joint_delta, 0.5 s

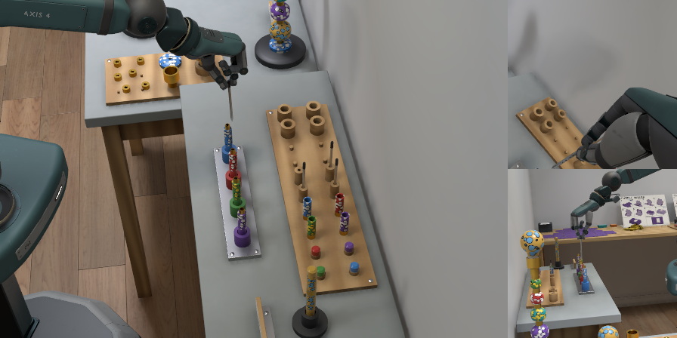R joints -32 -7 116 27 0, 459 267 209, 10 6 -99, 84 53 11, 0, tips 15 39 125, 16 55 126, 6 44 69. Torso joints 491. Base. Camera 835 -831 1210, -20 65 -73, 96 27 -2

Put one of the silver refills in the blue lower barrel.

R491497517489503500t502505498i501494498m500500499 B500500500
